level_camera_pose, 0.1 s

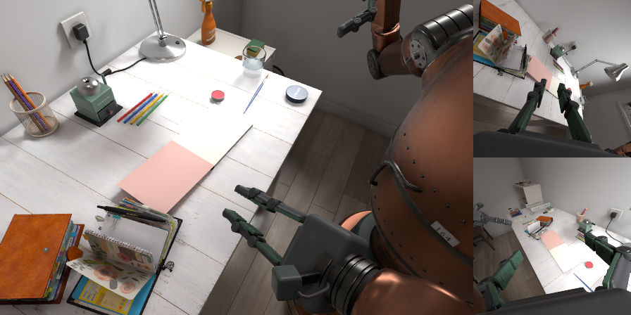R 194 293 639, -80 38 -47, -55 -14 82, 138. L 38 404 216, -57 44 70, 42 -57 70, 30. Camera 640, 6 79 61, 100 -7 0
R549573410420538453445486582138 L509601304443544570542443570030

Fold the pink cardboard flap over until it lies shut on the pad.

L507606308440549563523435572030
